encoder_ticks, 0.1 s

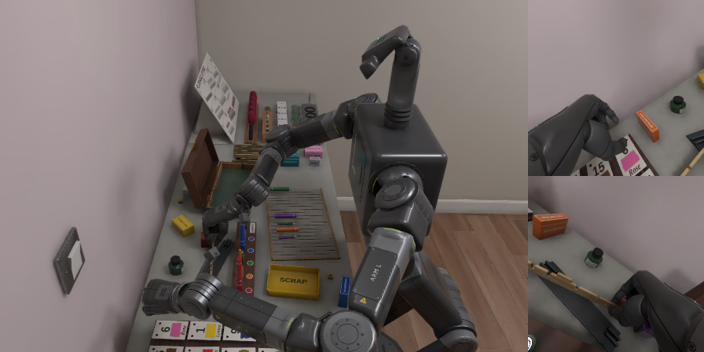R joints 56 27 -80 107 16 -82 81, 472 -40 36, 10 3 -99, 100 -2 10, 0, tips 16 40 124, 17 54 125, 7 45 63, -10 43 56, -22 42 51. L joints 56 62 -64 94 80 -32 19, 551 264 117, 11 -41 -91, -96 19 -20, 18, tips 15 -23 124, 15 -70 125, 7 -43 74, -10 -40 66, -21 -39 60. Torso joints 312. Base. Camera 310 999 980, 1 -83 -56, -100 -2 2
2680,2350,1138,3268,2229,1111,2967,0,16,40,124,17,54,125,7,45,63,-10,43,56,-22,42,51,2684,2755,1319,3119,2963,1679,2264,18,15,-23,124,15,-70,125,7,-43,74,-10,-40,66,-21,-39,60,312,0,0,2048

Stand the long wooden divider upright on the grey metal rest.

2678,2348,1136,3266,2225,1111,2968,0,19,55,118,19,39,119,7,45,62,-10,44,55,-22,42,50,2684,2755,1319,3119,2963,1680,2264,18,15,-23,124,15,-71,125,7,-43,74,-10,-40,66,-22,-40,59,312,0,0,2048
